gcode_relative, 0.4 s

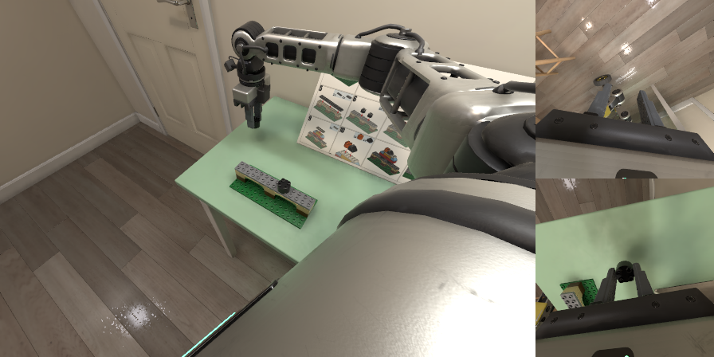R 526 -319 85, 1 -1 -100, 38 -93 1, 30. L 279 400 171, 0 0 -100, 88 -48 0, 46. Base. Head -37 53. Camera 99 -45 459, 48 -37 -80, -60 -80 0

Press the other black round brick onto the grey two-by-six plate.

T1 G91 G1 X-78.5 Y44.2 Z13.6 A0.0 B-0.2 C-1.2 S0.0
